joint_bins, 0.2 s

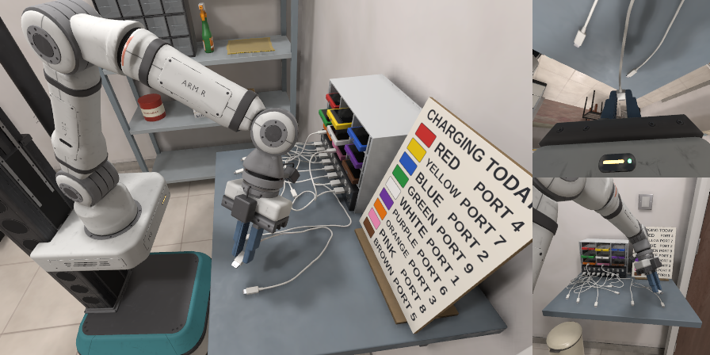R joints 20 22 93 -30 76 117, 498 -271 82, -30 -40 -87, 80 -60 0, 15. Torso joints 321. Camera 559 -555 508, -3 75 -66, 100 0 -5

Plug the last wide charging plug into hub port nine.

123 117 145 116 89 73 0 128
